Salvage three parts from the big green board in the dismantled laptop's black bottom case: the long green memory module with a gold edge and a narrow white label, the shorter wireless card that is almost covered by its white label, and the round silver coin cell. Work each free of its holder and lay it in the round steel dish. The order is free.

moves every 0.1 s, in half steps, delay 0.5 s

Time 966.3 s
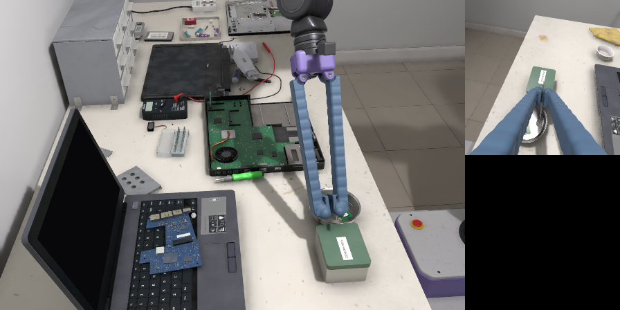C538 R542665421509578438401500486002e590493500

R512496504
R514498504
R514498504
R511496502
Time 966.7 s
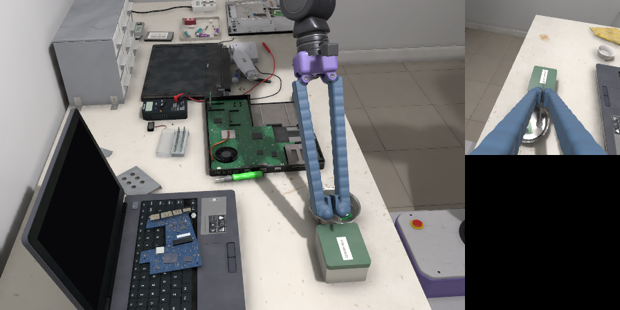C538 R543666421509578438401500486002e590492500

R510496503
hold
R504496501
R504494501
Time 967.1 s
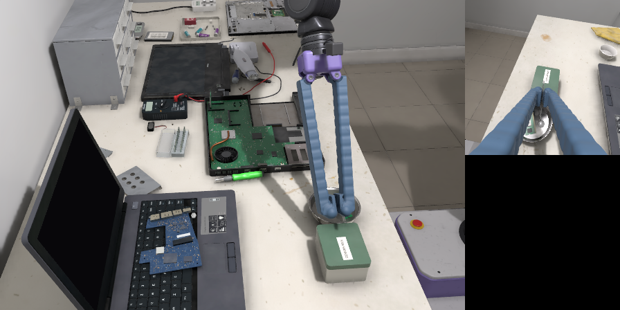C538 R545666422509578438401500486002e591491500

R502490499500502500500
R492490496500512500500
R482490496500522500500
R475492494501528502500
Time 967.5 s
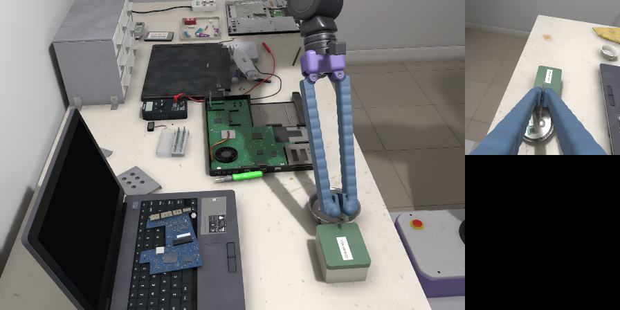C538 R547666423509578438401500486002e591491501

R474496492501528502500
R477498495501526502500
R482498498501522502500
R492496501500514500500
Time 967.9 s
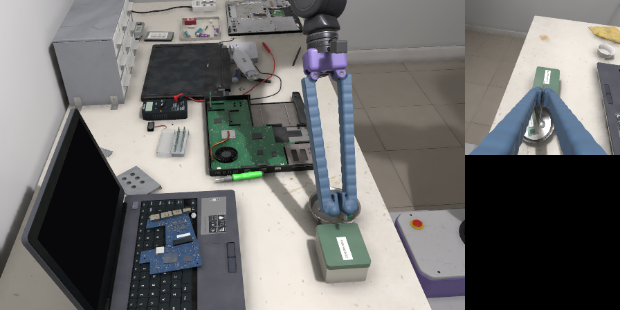C538 R545665422504578438400501494002e592488501

hold
hold
R502498499
hold
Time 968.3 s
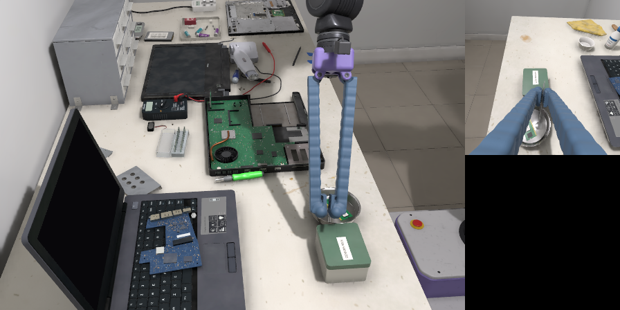C538 R539665421492578438401500513002e595486499

hold
R497492503492498503500
R492490507484496503500
R492494507484496502500
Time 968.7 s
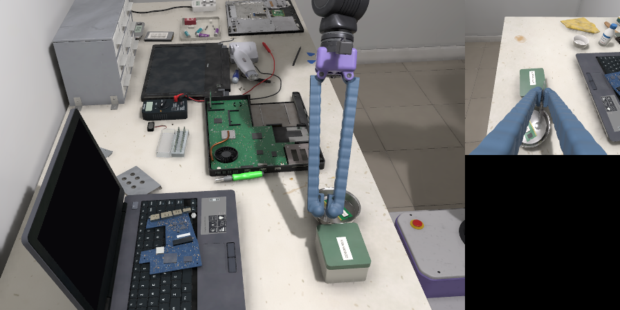C538 R539665421491578438401500515002e595485498

R492498503490496501500
R497502499
R500502500
R500502500
R502502499
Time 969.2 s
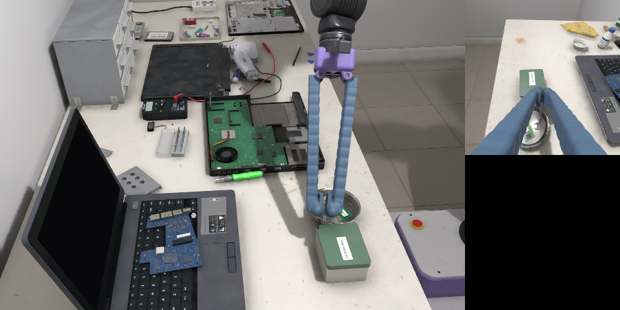C538 R538664422491574433401500514002e592489503

hold
hold
hold
hold
